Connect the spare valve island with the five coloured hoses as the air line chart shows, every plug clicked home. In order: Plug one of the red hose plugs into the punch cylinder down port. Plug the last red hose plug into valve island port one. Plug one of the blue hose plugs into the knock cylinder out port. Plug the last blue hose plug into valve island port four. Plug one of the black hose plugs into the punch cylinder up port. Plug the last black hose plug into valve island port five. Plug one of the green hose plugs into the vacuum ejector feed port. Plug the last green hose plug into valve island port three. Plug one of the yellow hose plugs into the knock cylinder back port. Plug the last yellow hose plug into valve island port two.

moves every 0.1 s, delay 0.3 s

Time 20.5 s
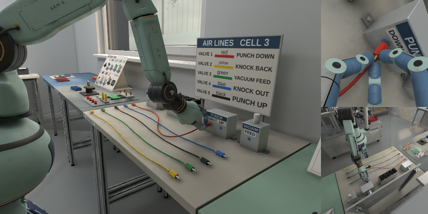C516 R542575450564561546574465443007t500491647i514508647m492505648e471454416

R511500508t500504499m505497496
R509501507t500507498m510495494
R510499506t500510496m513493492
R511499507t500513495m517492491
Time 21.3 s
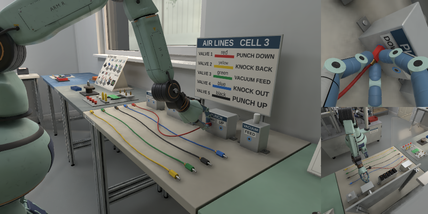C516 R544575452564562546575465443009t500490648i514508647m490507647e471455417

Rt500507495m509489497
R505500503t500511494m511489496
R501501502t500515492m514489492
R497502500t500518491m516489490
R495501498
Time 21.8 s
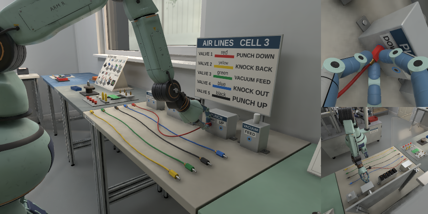C516 R544574452564562546574465443010t500488648i514508647m490505649e471455417

R496501498
hold
hold
hold
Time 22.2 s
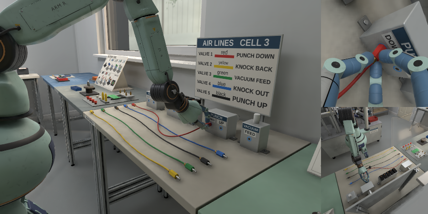C516 R543574452565561546574465443008t500491647i514508647m492508649e471455416

Rt500487501i503502500m490501497
R498500498t500485500m488501496
R496499497t500484500m487501495
R496497497t500493500m492502499
R496495497t500501500m499501501
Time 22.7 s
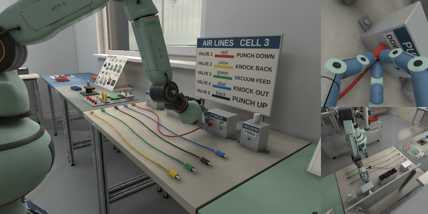C516 R543575452565561546574464443008t500491646i514508647m492509649e471455416

R494493497500499500500
R490487500500495500500
R485482505500491500500t500502500m502500501
R479484517500487500500
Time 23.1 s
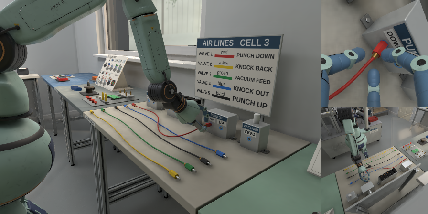C516 R541573450565561546574464443026t500478646i517510647m481510645e470453416

R474490529500484500500
R473495537500482499500
R472498540500482499500
R472500540500482500500
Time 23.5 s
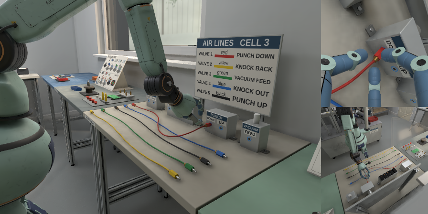C516 R535567454559561553580464453023t500481646i517510647m483510647e467447414

R472500540500482500500
R472500541500482500500
R472500542500482500500
R473501541500482500500
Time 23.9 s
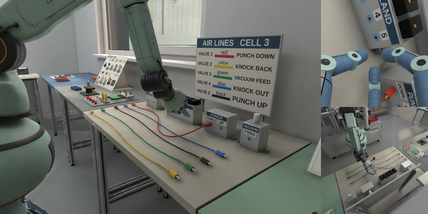C516 R522566471544561567589463475022t500481646i517510647m484510647e464446420

R473501540500482500500
R473500540500482500500
R473499541500482500500
R473500541501482500500
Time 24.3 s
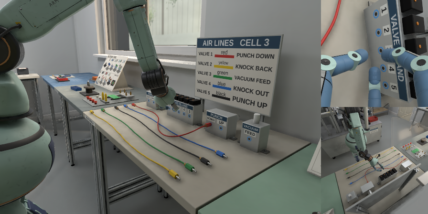C516 R509566489525561575593462500022t500481646i517510647m484510647e462448427

R473500541501482500500
R473500541500482499500
R473500541500482499500
R473500541500482500500
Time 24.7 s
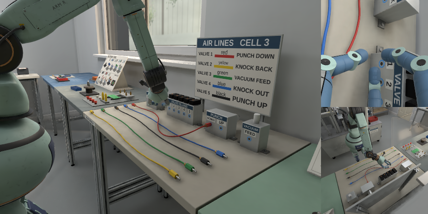C516 R496566507504561579589462525022t500481646i517510647m484510647e459451434

R473501541500483500500
R473503541500483500500
R473507540500482500500
R476512536501482499500
